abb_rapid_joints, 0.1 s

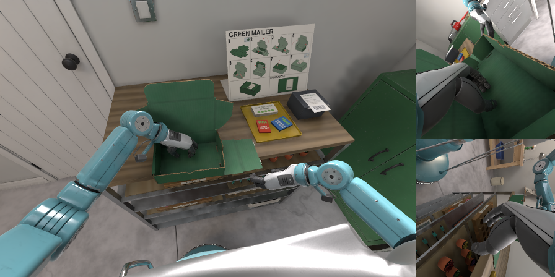R joints -22 41 2 122 68 -53 -103, 342 -267 -14, 63 -1 -78, -10 99 -10, 58, tips 16 10 124, 21 83 125, 4 83 125. L joints 41 11 -41 83 59 -77 -56, 467 9 18, 11 -2 -99, 6 100 -1, 30, tips 15 -22 124, 21 -67 125, 4 -68 125. Torso joints 358. Base. Camera 122 -14 547, 60 -12 -79, -20 -98 0
T_ROB_R: MoveAbsJ [-21.8,40.7,2.4,122.0,68.1,-52.6,-103.2], vmax, fine, tool0;
T_ROB_R: g_MoveTo 57.7;
T_ROB_R: Set_thumb [15.5,10.4,124.4];
T_ROB_R: Set_index [21.3,83.0,124.9];
T_ROB_R: Set_middle [4.1,83.3,125.2];
T_ROB_L: MoveAbsJ [41.5,11.1,-41.4,82.6,58.7,-76.8,-55.9], vmax, fine, tool0;
T_ROB_L: g_MoveTo 30.4;
T_ROB_L: Set_thumb [15.3,-22.4,124.2];
T_ROB_L: Set_index [21.2,-67.2,125.0];
T_ROB_L: Set_middle [4.2,-68.4,125.3];
Set_torso [357.7];
Set_base [0.0,0.0,0.0];

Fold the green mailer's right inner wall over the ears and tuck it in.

T_ROB_R: MoveAbsJ [-21.6,40.4,1.5,121.8,66.0,-51.7,-104.2], vmax, fine, tool0;
T_ROB_R: g_MoveTo 58.0;
T_ROB_R: Set_thumb [15.4,10.6,124.3];
T_ROB_R: Set_index [21.3,82.4,125.0];
T_ROB_R: Set_middle [3.8,83.4,125.1];
T_ROB_L: MoveAbsJ [40.6,11.0,-41.6,80.3,58.7,-75.2,-58.0], vmax, fine, tool0;
T_ROB_L: g_MoveTo 14.8;
T_ROB_L: Set_thumb [16.3,-32.3,122.2];
T_ROB_L: Set_index [21.1,-64.2,123.9];
T_ROB_L: Set_middle [4.2,-66.1,124.5];
Set_torso [356.7];
